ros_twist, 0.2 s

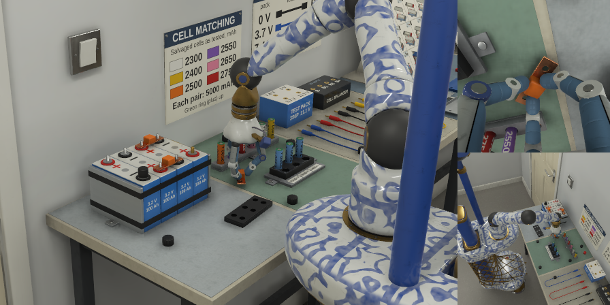R 509 -126 29, 3 -1 -100, 73 68 2, 18, tips 0 -15 144, 16 8 145, -16 8 145. Base. Camera -502 1179 853, 57 -70 -43, -77 -63 2

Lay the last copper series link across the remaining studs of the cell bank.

twist: {linear: {x: 0.001, y: 0.002, z: 0.191}, angular: {x: -0.02, y: -0.06, z: -0.06}}
gripper: {position: 0.003}
thumb: {thumb_x: 0.000, thumb_y: 0.000, thumb_z: 0.000}
index: {index_x: 0.000, index_y: 0.000, index_z: 0.000}
middle: {middle_x: 0.000, middle_y: 0.000, middle_z: 0.000}
cmd_vel: {linear: {x: 0.000, y: 0.000}, angular: {z: 0.00}}
